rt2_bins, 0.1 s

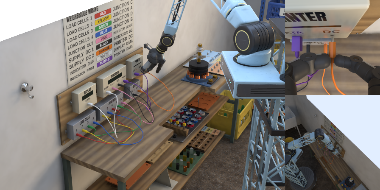R 536 -569 1021, 44 -23 -87, -56 -83 -6, 5, tips 0 -15 158, 30 95 176, 0 13 162, -30 95 176. Base. Camera 536 1766 2041, 1 -89 -45, -100 -1 1

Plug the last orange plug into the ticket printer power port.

0 129 127 128 128 129 127 255 128 128 128 128 128 128 128 128 128 128 128 128 128 128 128
